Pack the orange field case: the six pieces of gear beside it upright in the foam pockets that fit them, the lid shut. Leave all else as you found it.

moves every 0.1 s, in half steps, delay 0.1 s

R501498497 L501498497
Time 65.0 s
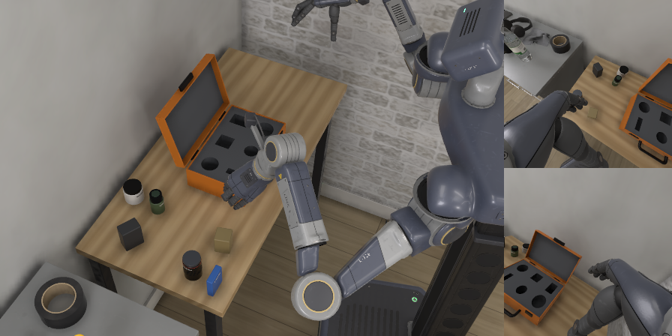C550 R546780606471594484408477530096t515488623i521606624m504606625r487607622l472604602e626803600 L499797486514581557584460537096t515512623i521394624m504394625r487393622l472396602e532781399

B501503499
B504510495
B509519491
L499502492 B514529487
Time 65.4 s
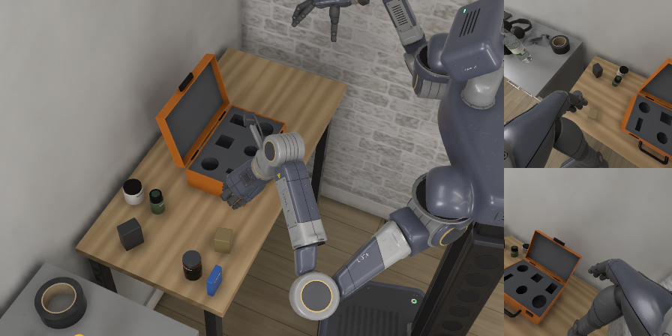C550 R546780604471594484408477532096t515488623i521606624m504606625r487607622l472604602e625802596 L497797485514581557585460536096t515512623i521394624m504394625r487393622l472396602e528781396

B518538483
B521545479
B523550476
B525554474
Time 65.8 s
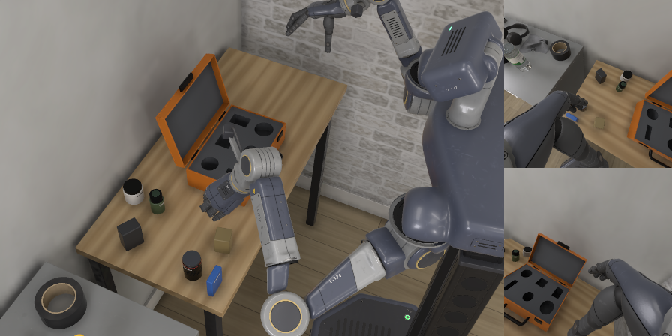C550 R540780591470594486410477537096t515488623i521606624m504606625r487607622l472604602e620802579 L484797474518581556586460530096t515512623i521394624m504394625r487393622l472396602e511781385

B527557473
B528559472
B528559472
B527557473
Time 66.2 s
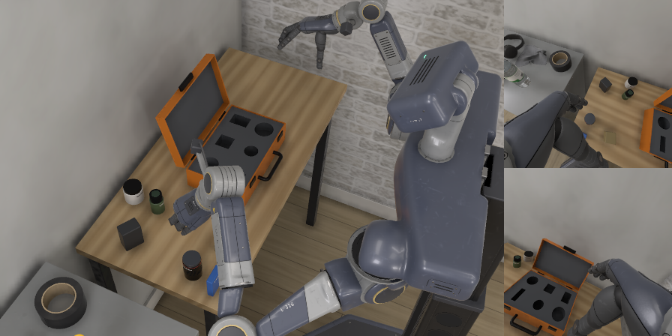C550 R532780575469594489414477545096t515488623i521606624m504606625r487607622l472604602e611803556 L466797464523581554589460523096t515512623i521394624m504394625r487393622l472396602e485781372

B525553475
B523548477
B520543480
B516536483
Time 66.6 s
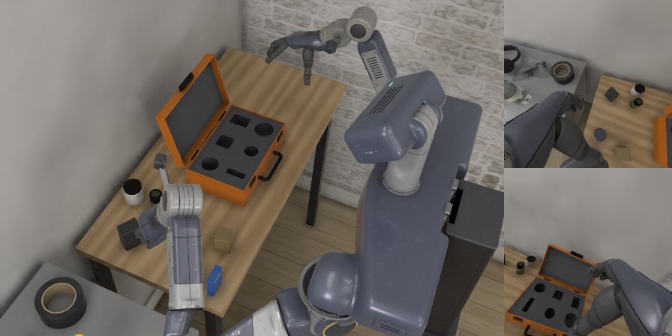C550 R524780561468594491417477551096t515488623i521606624m504606625r487607622l472604602e602803537 L450797455527581552590460516096t515512623i521394624m504394625r487393622l472396602e463781363

B512527487
R507500502 B508517492
B504508496
hold
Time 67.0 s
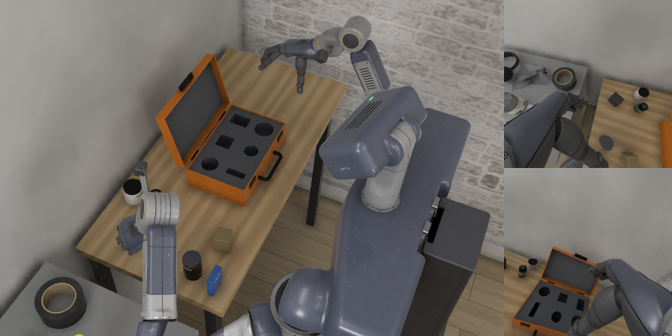C550 R521780556468595492419477553096t515488623i521606624m504606625r487607622l472604602e598803530 L444797452528581552590460513096t515512623i521394624m504394625r487393622l472396602e454781360

hold
hold
hold
hold
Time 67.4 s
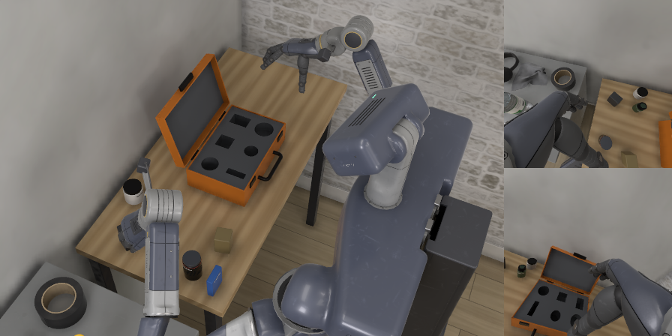C550 R522780557468594492419477553096t515488623i521606624m504606625r487607622l472604602e598803530 L445797453528581551591460513096t515512623i521394624m504394625r487393622l472396602e454781360

hold
Rr500497501
Ri501500500m501500500r500476499l501488505
Ri502500500m502500500r501442481l505457504
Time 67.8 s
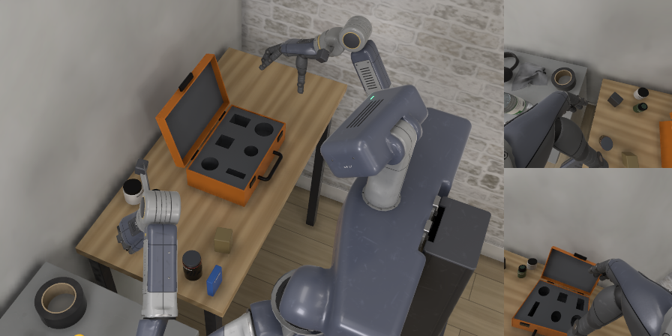C550 R521780557468594492419477553096t515488623i521606624m504606625r487599623l472601604e598803530 L445797453528581552591460513096t515512623i521394624m504394625r487393622l472396602e454781360

Ri502500500r502441455l507438480
Rr503464451l505451456
Rl503479459
hold
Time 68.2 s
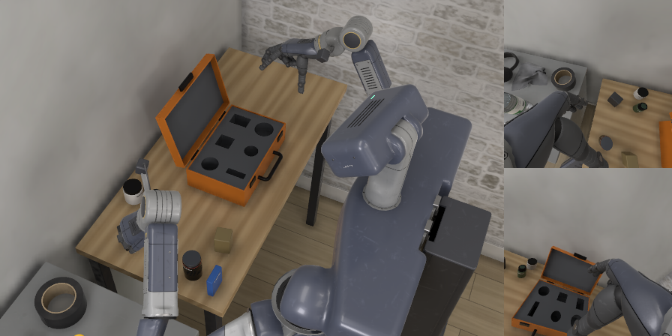C550 R522780557468594492419477553096t515488623i523606624m506606625r490540573l479537568e598803530 L445797453528581551591460513096t515512623i521394624m504394625r487393622l472396602e454781360

Rl500502493
R497504492500502500500t500505501i500492501m500494500r500500495l500501495
R481518481498504501500t500512501m500488500
R463534467494508500500t500508501i501493500m500488500
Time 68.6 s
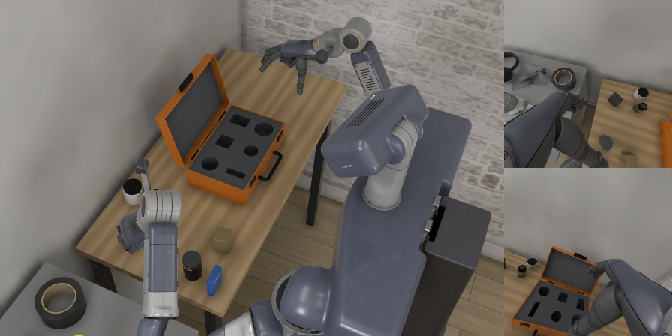C550 R520782555468594492420477555091t515494624i523599625m506600625r490540567l479539560e597804529 L445797453528581551591460513096t515512623i521394624m504394625r487393622l472396602e454781360

R445546454492512501500t500506500i501495500m500495500
R436554446492514501500t500503500i500498500
R436558444492514501500t500510501i500495501m500496500r500501499l500500499
R437558444492514501500t500502500i500498500m500499500r500501500l501500500e469536477
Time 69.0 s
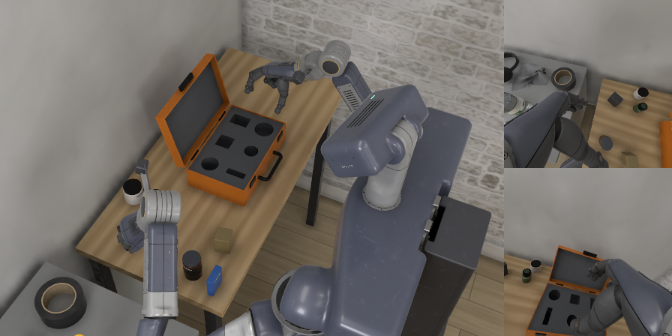C550 R506794545467594489426481564078t515501625i524594625m506594625r490540566l479539559e590813525 L445797453528581551591460514096t515512623i521394624m504394625r487393622l472396602e454781360

R439558441490514501500t500499500i500499500l500500501e468534475
R440558441490516501500r500500501l500500501e464536470
R444558437492516503500e462538465
R447556434492514503500e464538460
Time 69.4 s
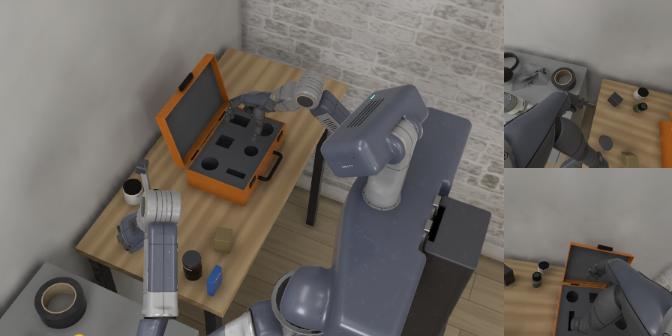C550 R492807532464592486434486574077t515501625i524593626m506593625r490540566l479539560e582821518 L445797453528581551591460513096t515512623i521394624m504394625r487393622l472396602e454781360

R450556431491514503500e465536455
R455556427491516503500e469536449
R462554422491516503500e473534444
R467552420491516503500e480532439
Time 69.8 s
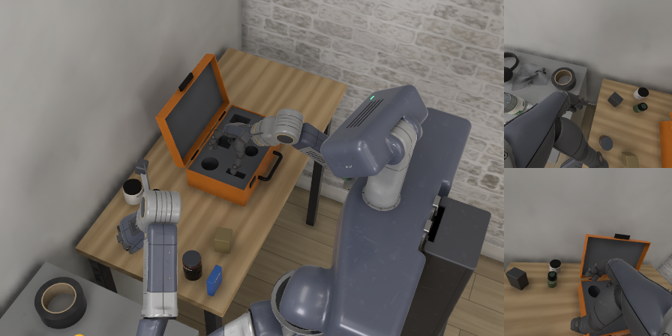C550 R481820515460590483443490582077t515501625i524593626m506593625r490540566l479539560e576829507 L445797453528581551591460514096t515512623i521394624m504394625r487393622l472396602e454781360

R472554416492516503500e485530435
R476552415493516505500e492526431
R480550414491514505500e498522429
R484550412491514505500e500518428
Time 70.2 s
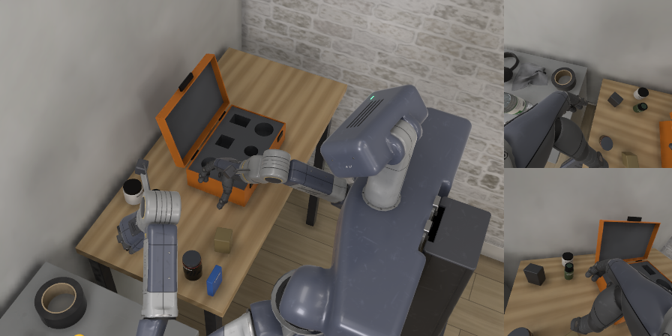C550 R475832496455588482454495588078t515501625i524593626m506593625r490540566l479539560e574835491 L445797453528581552591460513096t515512623i521394624m504394625r487393622l472396602e454781360

R485550412491516505500e503514431
R487550416493514505500e503508448
R487550422493512505500e496502482
R485544435493512505500e482498515
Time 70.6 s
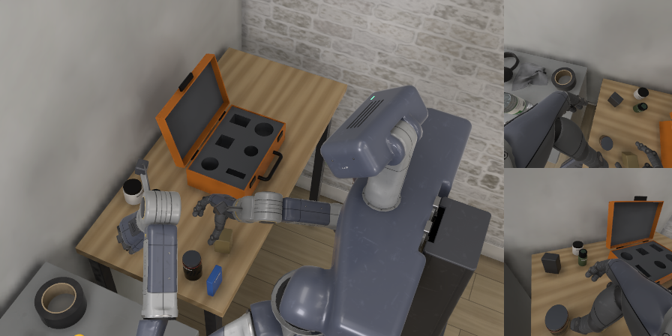C550 R471843477450585482463499593078t515501625i524593626m506593625r490540566l479539560e574837480 L445797453528581552591460513096t515512623i521394624m504394625r487393622l472396602e454781360

R487536458497508503500e478498527
R490526478499504503500e482498521
R497512492e490498512
hold
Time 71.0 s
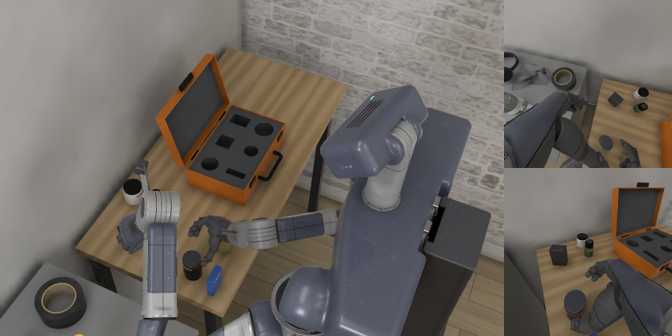C550 R468849470448584483468499595078t515501625i524593626m506593625r490540566l479539560e570837484 L444797453528581552591460513096t515512623i521394624m504394625r487393622l472396602e454781360

hold
hold
hold
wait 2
R504498501
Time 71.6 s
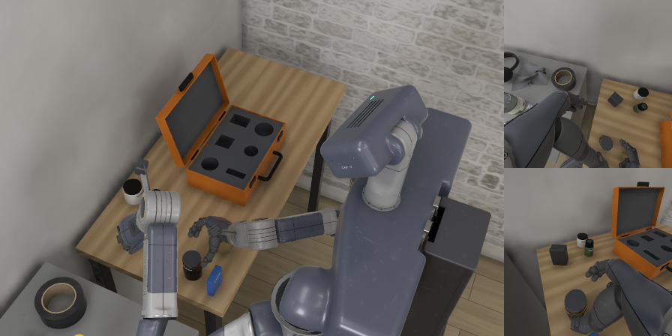C550 R468849470448584483467500595078t515501625i524593626m506593625r490540566l479539560e570837484 L444797453528581552591460513096t515512623i521394624m504394625r487393622l472396602e454781360

hold
R504500501
hold
Rt500501500i500499500m501498500
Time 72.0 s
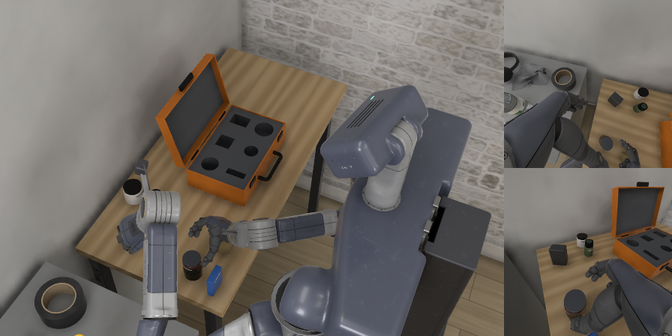C550 R468849471448584483467500595078t515501625i524593626m506593625r490540566l479539560e571837483 L445797453528581552591460513096t515512623i521394624m504394625r487393622l472396602e454781360

R497510497t500504500i500496500m501495500
R489524493i500496500m500495500
R485532493t500504500i500496500m500495500
R485534493t500504500i500495500m500495500
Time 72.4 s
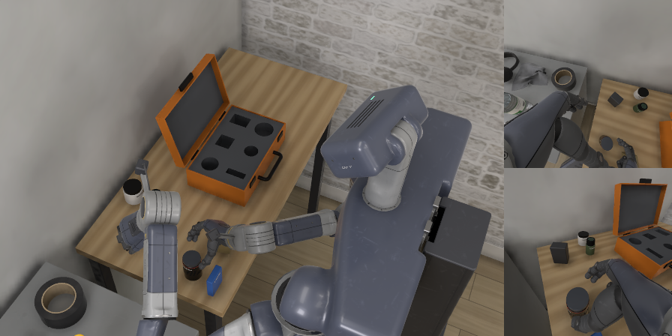C550 R466854469448584483467499595069t515504625i524589625m506588625r490540566l479539560e569836485 L445797453528581552591460513096t515512623i521394624m504394625r487393622l472396602e454781360

R487530494t500504500m500495500
R490520495t500504500i500495500m500495500
R495510498t500504500i500495500m500495500
R500504500t500504500i500495500m500495500
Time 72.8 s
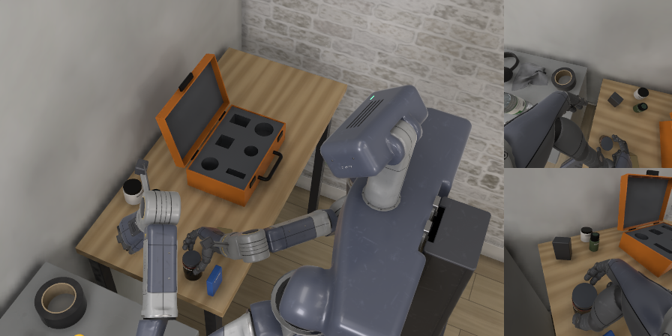C550 R463859468448584482467500595058t515509625i524582625m506582625r490540566l479539560e566836487 L444797453528581552591460513096t515512623i521394624m504394625r487393622l472396602e454781360

R503500501t500504500i500495500m500495500
Rt500504500i500495500m500495500
Rt500504500i500495500m500495500
Rt500504500i500495500m500499500
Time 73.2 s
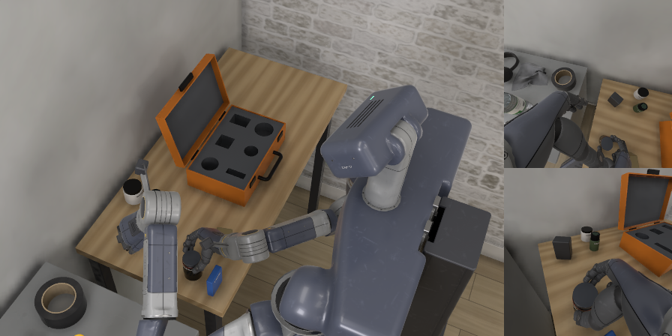C550 R463859468448584483467500595048t515514625i524576626m506576626r490540566l479539560e566836487 L445797453528581552591460513096t515512623i521394624m504394625r487393622l472396602e454781360

Rt500504500i500495500m500501500
Rt500501500i500499500m500499500
Rt500508499i500496499m500495499r500500499l500500499
Rt501515498i499493499m500491498r500500497l501500497
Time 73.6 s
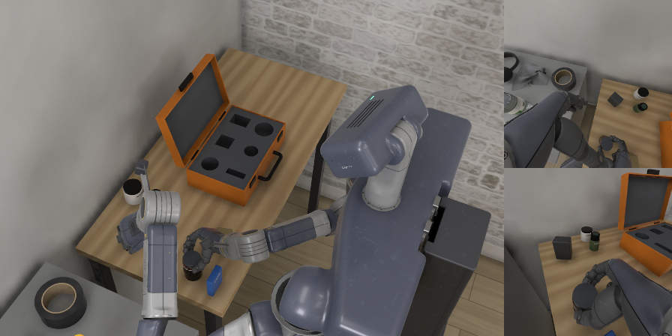C550 R463859468448584482467500595045t515515625i524574625m506576626r490540566l478539559e566836487 L445797453528581552591460513096t515512623i521394624m504394625r487393622l472396602e454781360

Rt502519496i499490498m500490497
Rr500500497l501501497
Rt502520496i499489498m499489497r500500497l501500497
Rr500500497l500500498
Rr500500497l500500498
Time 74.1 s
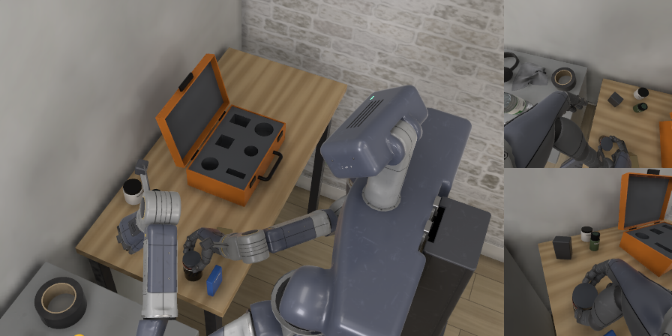C550 R463859468448584482467500595043t515516624i524573625m506575625r490540562l479539555e566836487 L445797453528581552591460513096t515512623i521394624m504394625r487393622l472396602e454781360

hold
R503498501r500500497l500501498
R504484511
R504464530499504498500e491496516
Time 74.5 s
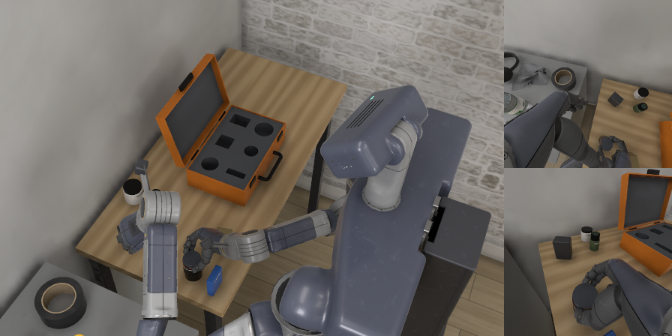C550 R463858469448584483467500595043t515516624i524573625m506574625r491540558l479540553e567836487 L444797453528581552591460513096t515512623i521394624m504394625r487393622l472396602e454781360

R505452556501508497500r499501499l500501499e486494526
R504450577501510497500e490494527
R505454592501512496500e489492529
R505458596502514493500t501520497r500501499l500501499e483488536
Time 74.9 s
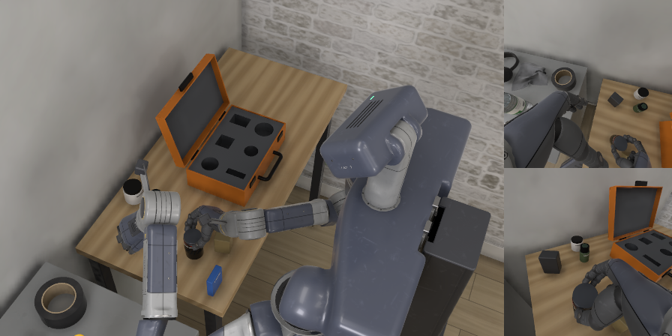C550 R464848485449585487475500597043t515516624i524573625m506574625r490541557l478541552e564835492 L444797453528581552591460513096t515512623i521394624m504394625r487393622l472396602e454781360

R505460596502518493500e477484542
R507462595502518493500e475482543
R508464595502520493500t502521496m501490498r500502499e475480543
R511464596503520490500e476478545
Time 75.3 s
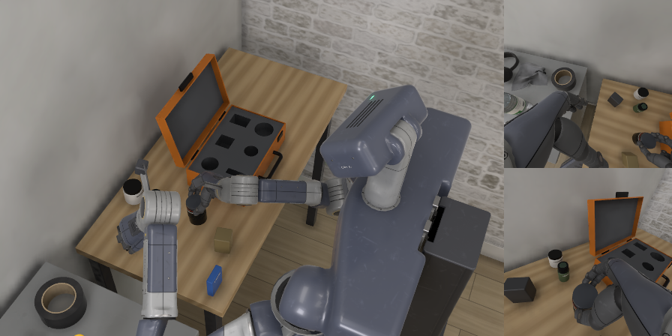C550 R465840507453588494488500599043t515516624i524572625m506574625r490542556l478542551e560831501 L444797453528581552591460513096t515512623i521394624m504394625r487393622l472396602e454781360

R512466598501520491500e476476545
R512470598501522491500e479474542
R512476598501522491500e482474538
R514484599501520491500e488474536
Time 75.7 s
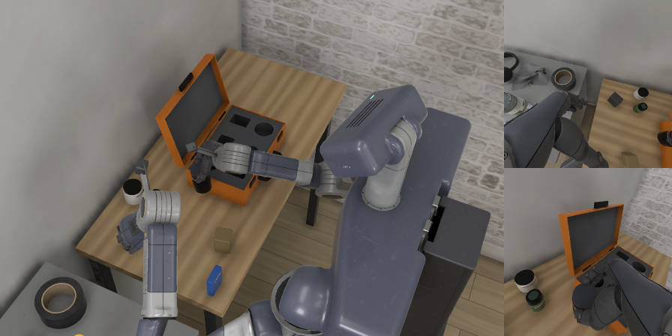C550 R467834530459591502504500600043t515516624i524572625m507575626r490543556l478542551e555826510 L445797453528581552591460513096t515512623i521394624m504394625r487393622l472396602e454781360

R514496593500518494500e492480531
R513506584500518494500e494484524
R510514564500514494500e497488516
R508518540501508497500
